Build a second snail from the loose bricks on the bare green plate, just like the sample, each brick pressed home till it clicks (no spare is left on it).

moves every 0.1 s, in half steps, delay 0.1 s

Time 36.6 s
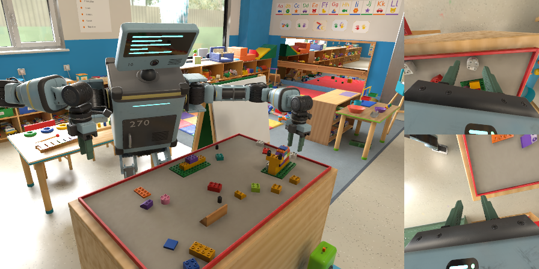C522 R401612460500600500569500428042e329565486 L610638538500600500545500410052e576589607

hold
hold
hold
L500512496500510500500
L500526494500518500500e502498496
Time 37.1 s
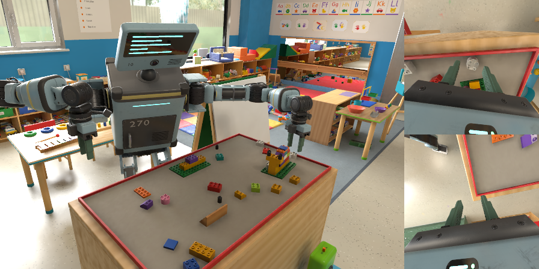C522 R401612460500600500569500428042e329565486 L610638537500600500544500410052e576589607

L500534494
L500532498500504500500
L500520500
L500506500
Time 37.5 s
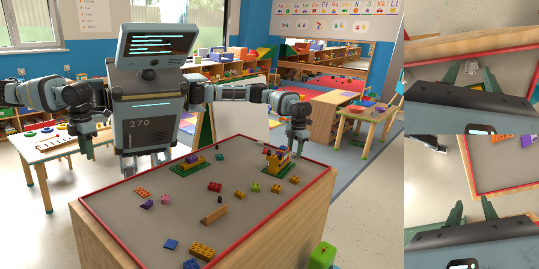C522 R402612460500600500569500428042e329565486 L610645537500600500537500407052e576589606

L500500500
L500500500500500500460
L500500500500500500460
L500500500500500500460
L500500500500500500463
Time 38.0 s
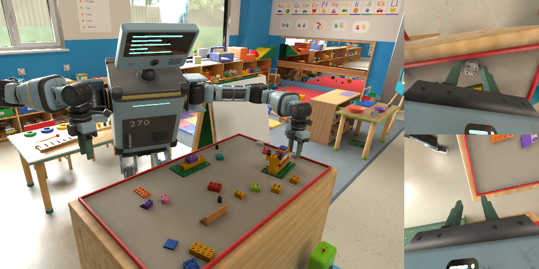C522 R401612460500600500569500428042e329565486 L610645536500600500537500407037e576589606

hold
hold
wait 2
L498464500
L492428499500502500500
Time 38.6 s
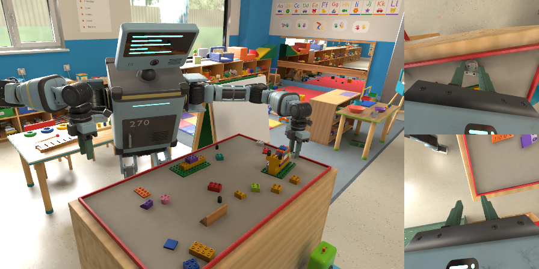C522 R402612460500600500569500428042e329565486 L610645537500600500537500407030e576589606

L469414492500510500500
L445420485500518500500
L423438479500524500500
L408456476500528502500
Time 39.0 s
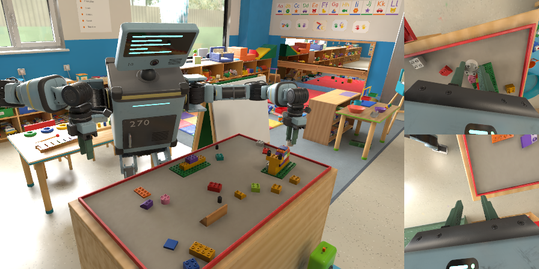C522 R401612460500600500569500428042e329565486 L602627534501600500528500404030e576587606

L400472472500532502500
Re500502500 L396482472500532502500e501490484
L394492473502532502500e501488480
L394496473500534500500
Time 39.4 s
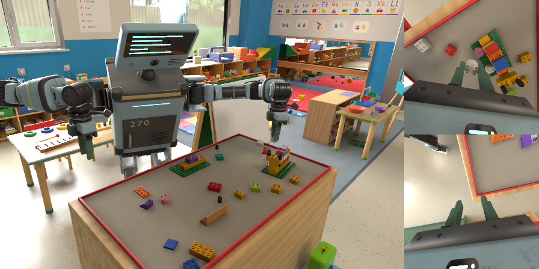C522 R402612460500600500569500428042e329565486 L580621529500600500505500400030e577585604

L394504473500534502500
L396508472500532502500
L396510470500532502500
L396512472500532500500e499494446
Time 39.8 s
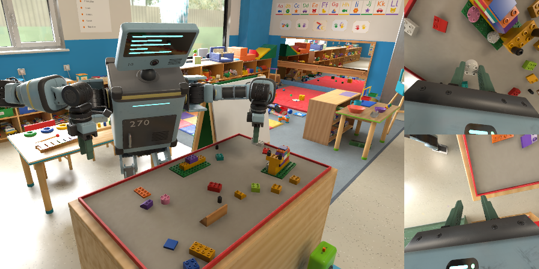C522 R402612460500600500569500428042e329565486 L557622523500600500480500402030e577584597

L396516472500534500500e494492438
L396518472500532502500
L398522474500532502500
L398526474500532502500
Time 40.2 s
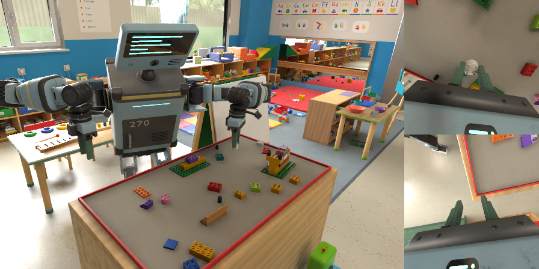C522 R401612460500600500569500428042e329565486 L535626517500600501457501410030e576583583

L400528474500532500500
L402532474500532500500e473504420
L408538476498528500500e467508422
L419542479498524502500e468512434
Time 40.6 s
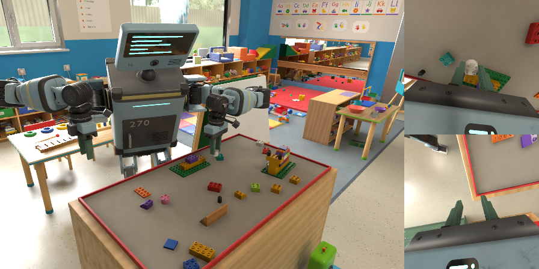C522 R401612460500600500569500428042e329565486 L513632511501600500436501423030e571585565

L445538485500518502500e475516453
L471530492500510500500
L490520499500504500500
L496504498
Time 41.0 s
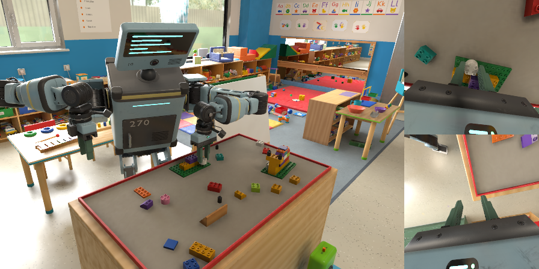C522 R401612460500600500569500428042e329565486 L503640509500600501428501431030e565588555

hold
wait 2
L498502502
L494506504
L490508505
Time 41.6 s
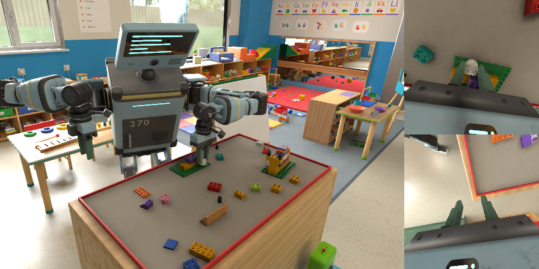C522 R401612460500600500569500428042e329565486 L502640509500600500428500431030e565588554

L490508505
L494506504
L498506502500502500500
L500506500
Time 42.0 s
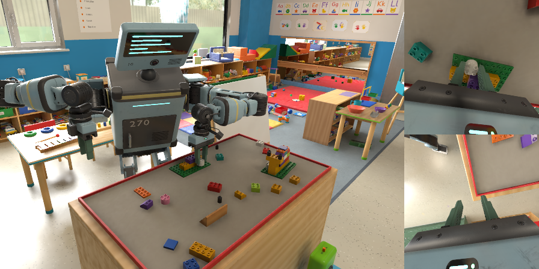C522 R401612460500600500569500428042e329565486 L501642510500600500428500431030e564589553

L500508500
L500512500
L500516500
L500524500
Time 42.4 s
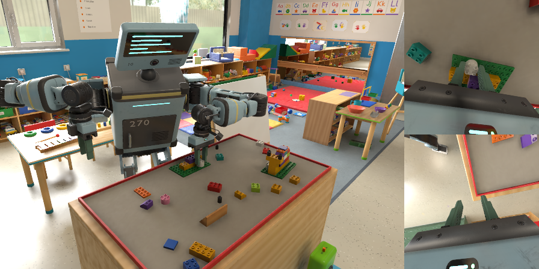C522 R401612460500600500569500428042e329564486 L501643510500600500427500431030e564590553

L500526500
hold
hold
hold
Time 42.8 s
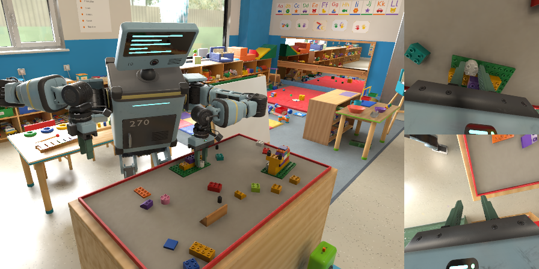C522 R401612461500600500569500428042e329565486 L501644510501600500427500431030e564590553

L500512500
L500504500500500500512
L500502500
L500498500
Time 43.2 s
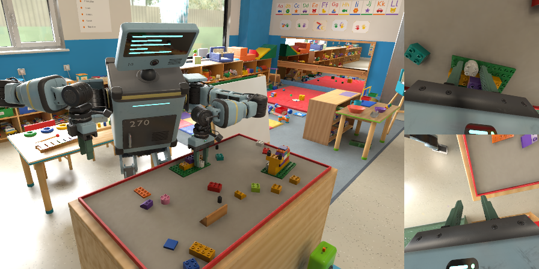C522 R402612460500600500569500428042e329565486 L501645509501600500427500431042e564591553

hold
L502492500500500500512
L512466497
L528438492
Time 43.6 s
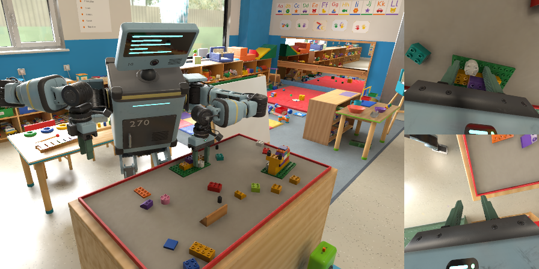C522 R401612460500600500569500428042e329565486 L501643510501600500427500431054e564590553

L555434483500498500500
L579444477500498500500e520474539
L593454474500498500500e521476543
L596460472500498500500
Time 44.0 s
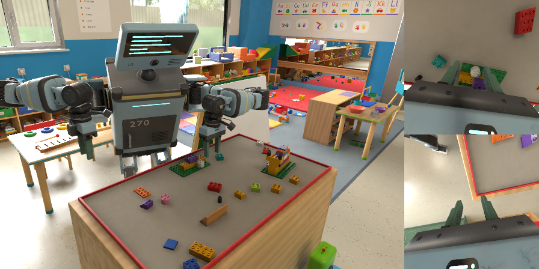C522 R401612460500600500569500428042e329565486 L514630506500600500428500431054e568585559

L598466472500498500500
L598472472500496500500
L598474472
L600476472500498498500
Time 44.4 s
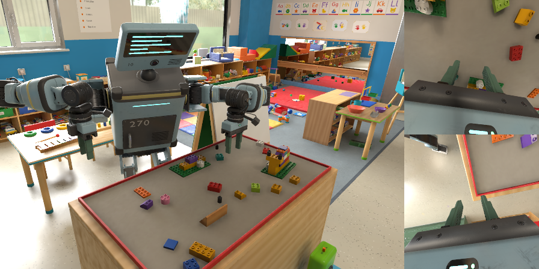C522 R401612460500600500569500428042e329565486 L536623499500600500429500429054e571582566

L600480472500498498500e502488508
L600484472
L600490472500498498500
L602494470500496498500
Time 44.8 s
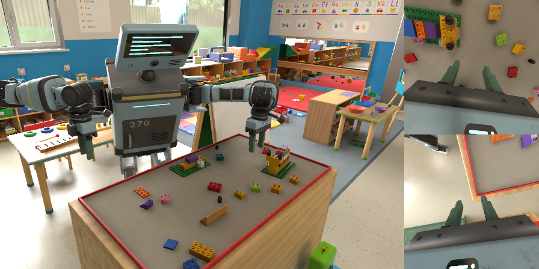C522 R401612460500600500569500428042e329565486 L558618493500600500430500428054e571581568

L602502470
L600510470
L596524472500498498500
L592540472500496498500e478504461
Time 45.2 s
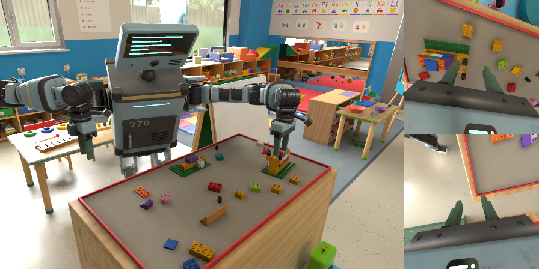C522 R402612460500600500569500428042e329565486 L580619487500600501432500427054e569581563

L577562477
L555576483
L529576490
L510554493
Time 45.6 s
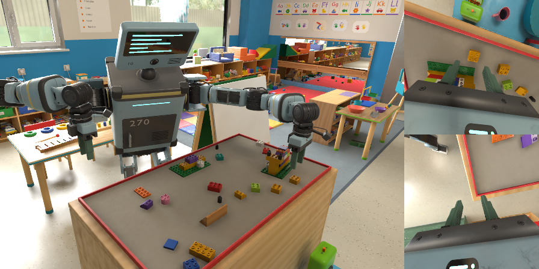C522 R402612460500600500569500428042e329564486 L594633483500600501433500426054e565584554

L500530498
hold
hold
hold
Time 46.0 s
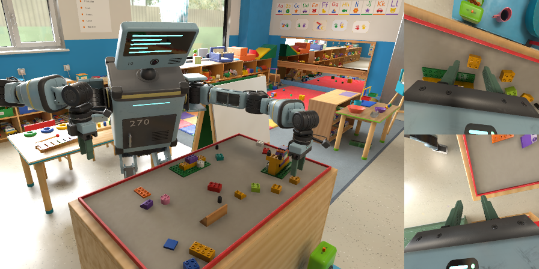C522 R401612460500600500569500428042e329564486 L595638483500600500433500426054e564587554

L500518494
L497534488500502500500
L497540490
L500534496
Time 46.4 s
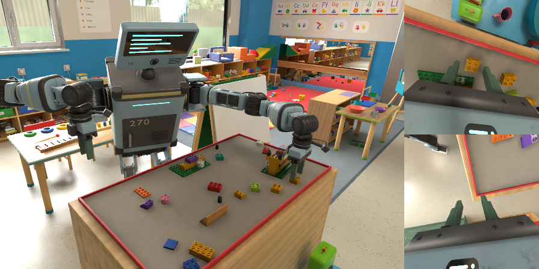C522 R401612460500600500569500428042e329564486 L594643481500600500432500427054e564589552

L500522502
hold
hold
L500498500500500500460
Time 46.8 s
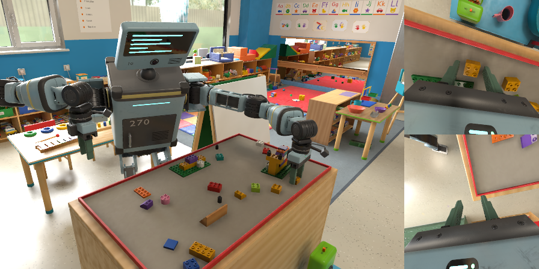C522 R402612460500600500569500428042e329564486 L594646481500600500432500427054e563591552

L500500500500500500460
L500500500500500500460
L500500500500500500469
hold
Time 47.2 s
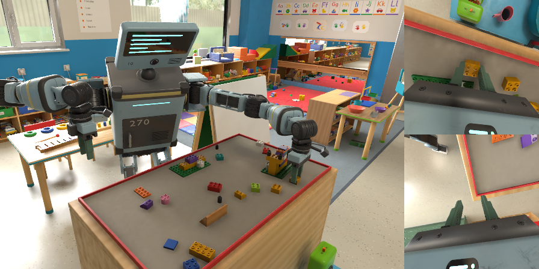C522 R401612460500600500569500428042e329564486 L594646481500600500432500427030e563591552

hold
L500464498
L500426498
L498400500
L494398504500498500500e498446500
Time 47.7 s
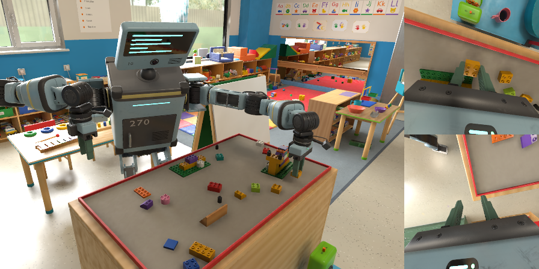C522 R402612460500600500569500428042e329564486 L594636481500600500432500427030e563588552

L473410512500488500500
L445430523500474502500
L422458533500464502500
L408482540500458502500
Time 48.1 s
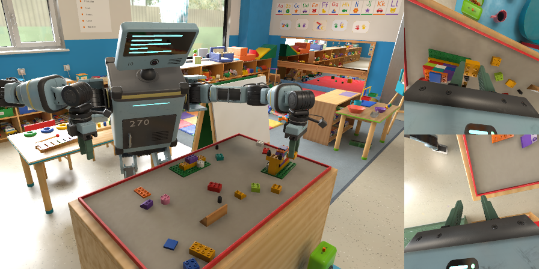C522 R401612460500600500569500428042e329564486 L586618484500600500442500418030e565579556

L401496544500454502500
L401502544500454502500e521504547
L399508544502454502500e514500537
L397510545502452502500
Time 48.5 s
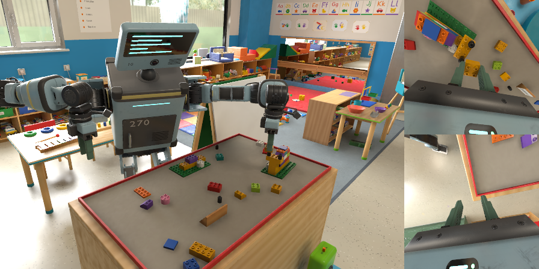C522 R401612460500600500569500428042e329565486 L565617494501600500472500404030e571580568

L396512543500452502500
L398518542500454504500
L398520542500454504500
L399522544500452502500e500500500
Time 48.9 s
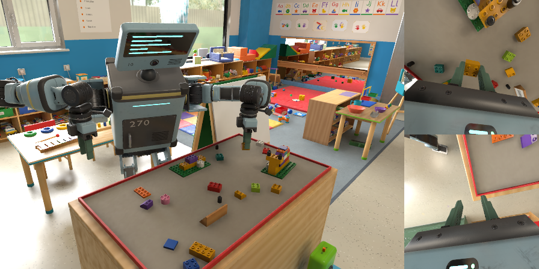C522 R402612460500600500569500428042e329565486 L541620505501600500511500401030e573582573

L398524542500454502500e498498492
L400526542502454502500e495500482
L400530542502454502500e492500474
L402532542500456502500
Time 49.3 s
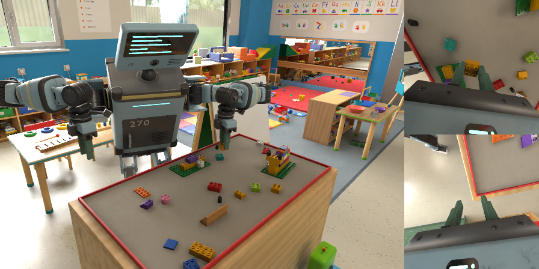C522 R401612460500600500569500428042e329565486 L522625513501600500540500409030e572581571

L408536540500458502500
L416542535500462502500
L441540524500474502500
L469534514502486502500
